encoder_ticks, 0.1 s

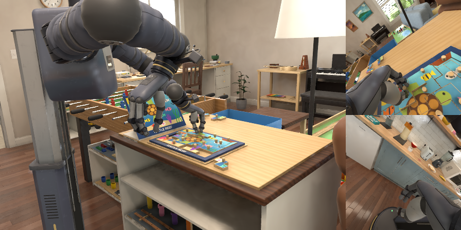R joints 104 62 -112 137 -70 108 39, 266 -295 255, 0 0 -100, -81 -59 0, 19, tips 15 30 124, 24 64 125, 6 64 126, -10 41 66, -22 39 59. L joints 42 60 -82 121 14 -84 115, 434 291 55, 6 -4 -100, -75 -66 -2, 5, tips 15 -36 124, 24 -55 126, 6 -57 125, -10 -40 63, -21 -39 57. Torso joints 818. Base. Camera 328 -1005 473, 0 97 -25, 100 -1 -5
3228,2753,775,3608,1250,3276,2495,19,15,30,124,24,64,125,6,64,126,-10,41,66,-22,39,59,2527,2729,1114,3421,2207,1091,3357,5,15,-36,124,24,-55,126,6,-57,125,-10,-40,63,-21,-39,57,818,0,0,2048

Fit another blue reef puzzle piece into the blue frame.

3228,2753,775,3609,1251,3276,2496,19,14,30,124,24,64,125,6,64,126,-10,41,66,-21,39,59,2522,2726,1112,3413,2201,1097,3360,1,15,-38,124,23,-53,125,6,-56,124,-10,-40,63,-21,-39,57,818,0,0,2048
